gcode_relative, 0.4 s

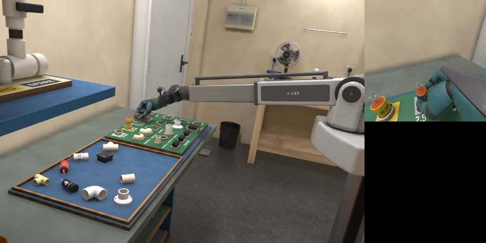R 873 -412 867, 48 50 -72, 70 -71 -2, 6, tips 16 27 122, 16 64 122, 7 33 70, -8 29 64, -17 31 56. Base. Camera 622 1097 1337, 1 -95 -30, -99 -5 11

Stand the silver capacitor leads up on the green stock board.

G91 G1 X0.7 Y0.5 Z0.2 A0.0 B-0.1 C0.5 S7.9
M100 (thumb) -1.2 -12.3 3.2
M100 (index) -1.7 12.3 2.7
M100 (ring) -0.5 -0.5 0.8
M100 (little) 0.1 -0.1 -2.1
